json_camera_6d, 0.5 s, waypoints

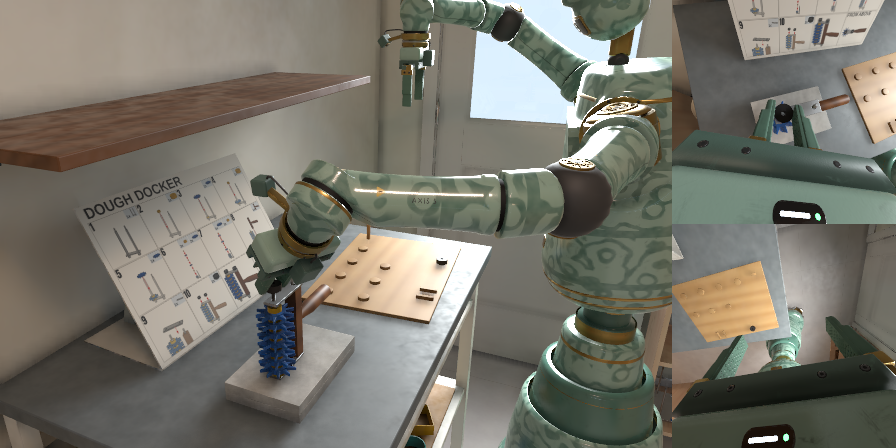R 190 -311 1337, 1 93 36, 36 -34 87, 110. L -92 83 784, -39 54 74, 79 -23 57, 24. Base. Camera 552, -1 -93 -36
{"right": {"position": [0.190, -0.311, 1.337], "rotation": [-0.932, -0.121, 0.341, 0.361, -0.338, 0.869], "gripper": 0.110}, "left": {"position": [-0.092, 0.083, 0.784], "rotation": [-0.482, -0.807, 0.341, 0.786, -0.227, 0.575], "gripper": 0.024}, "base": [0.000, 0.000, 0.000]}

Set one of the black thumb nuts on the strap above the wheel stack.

{"right": {"position": [0.190, -0.311, 1.337], "rotation": [-0.932, -0.122, 0.341, 0.362, -0.338, 0.869], "gripper": 0.110}, "left": {"position": [-0.092, 0.089, 0.786], "rotation": [-0.482, -0.807, 0.340, 0.786, -0.227, 0.575], "gripper": 0.016}, "base": [0.000, 0.000, -0.001]}
